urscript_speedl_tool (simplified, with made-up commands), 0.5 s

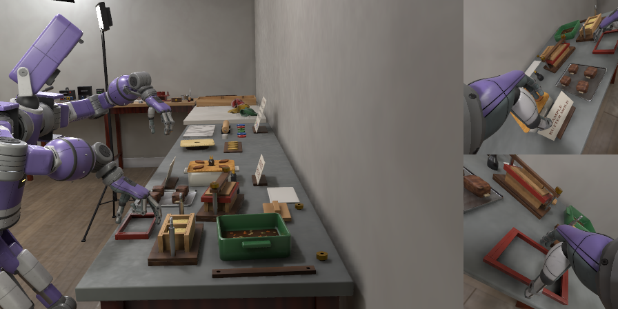R -291 465 1327, 0 100 -1, 100 0 -1, 96, tips 15 -12 123, 24 106 124, 7 106 125, -10 40 66. L -288 273 1817, -1 100 -1, -85 0 52, 54, tips 15 -12 125, 24 -81 125, 7 -81 125, -10 -40 66. Base. Camera 490, -1 20 98, 100 3 0

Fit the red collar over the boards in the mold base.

right: speedl(in_tool([0.000, 0.000, 0.017, 0.00, 0.00, 0.00]), a=5)
right: rq_move(0)
right: set_thumb([0.000, 0.009, 0.002])
right: set_index([0.000, -0.008, 0.002])
right: set_middle([0.000, -0.003, 0.000])
right: set_ring([0.000, 0.000, 0.000])
left: speedl(in_tool([0.000, 0.000, 0.000, 0.00, 0.00, 0.00]), a=5)
left: rq_move(110)
left: set_thumb([0.000, 0.000, 0.000])
left: set_index([0.000, 0.000, 0.000])
left: set_middle([0.000, 0.000, 0.000])
left: set_ring([0.000, 0.000, 0.000])
set_base([0.000, 0.000, 0.000])
